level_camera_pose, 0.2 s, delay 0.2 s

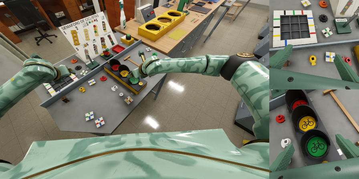R 3 445 411, -39 76 52, 81 1 58, 99. L -412 402 346, -32 77 56, 87 0 49, 99. Base. Camera 591, 0 85 53, 100 0 0
R501611353461576552581501558099 L397601337468577556587500549099 B500500500

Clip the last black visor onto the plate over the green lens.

R509600338462576552581501558099 L397601336
